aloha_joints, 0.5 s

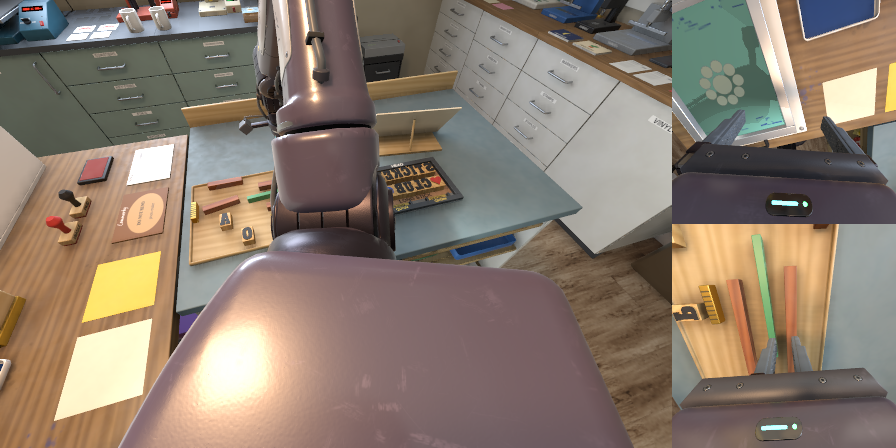R joints -12 139 -61 106 -9 32 -97, 233 -621 929, 0 0 -100, 41 -91 0, 21. L joints 121 18 -115 90 -76 29 160, 507 70 1037, 0 0 -100, 0 -100 0, 110. Torso joints 721. Base. Head -85 53. Camera 61 -76 1424, 5 -59 -80, -100 -9 0
[2.113, 0.312, -2.004, 1.575, -1.318, 0.510, 2.786, 1.00, -0.204, 2.425, -1.058, 1.845, -0.159, 0.561, -1.697, 0.19, 0.721, 0.000, 0.000, 0.000, -1.482, 0.930]

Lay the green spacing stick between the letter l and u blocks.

[2.115, 0.312, -2.002, 1.575, -1.320, 0.513, 2.786, 1.00, -0.130, 2.335, -0.860, 1.892, -0.421, 0.470, -1.697, 0.19, 0.720, 0.000, 0.000, 0.000, -1.480, 0.930]
